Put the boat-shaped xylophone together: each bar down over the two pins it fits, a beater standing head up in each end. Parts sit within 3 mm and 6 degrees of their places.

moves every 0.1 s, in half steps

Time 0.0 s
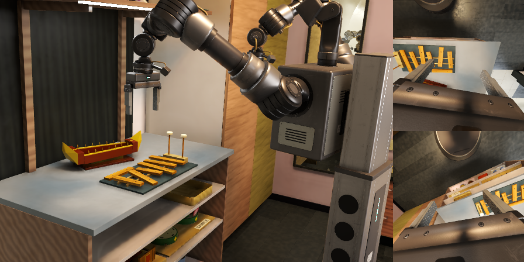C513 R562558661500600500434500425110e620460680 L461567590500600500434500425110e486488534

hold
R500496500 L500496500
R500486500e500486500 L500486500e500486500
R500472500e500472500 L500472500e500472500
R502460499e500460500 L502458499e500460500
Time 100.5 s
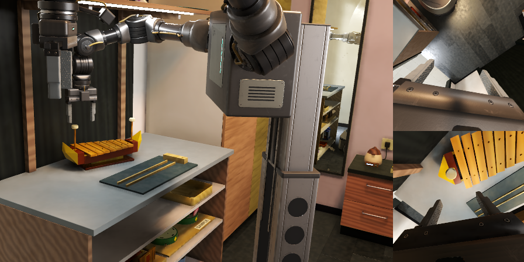C513 R395591648499600500582501558080e447501672 L438529445500600500511500401110e496451426

done
